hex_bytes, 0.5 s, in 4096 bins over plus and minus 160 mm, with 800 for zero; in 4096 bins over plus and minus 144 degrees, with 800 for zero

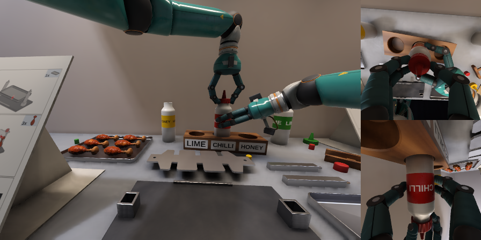R 161 87 431, -71 44 56, -63 -2 -78, 49, tips 0 -35 145, 12 32 147, -12 32 147. L 159 10 436, 0 100 0, 100 0 -5, 34, tips 0 24 145, 12 -28 146, -12 -26 146. Base. Head 37 11. Camera 190, 0 19 98, 100 0 0

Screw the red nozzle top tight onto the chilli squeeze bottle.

800800800800800800B9B8008008008008008008008008007EC7F08077FB7FDAE2D948007A87CD80084E7DA80084A7E1800800800800800
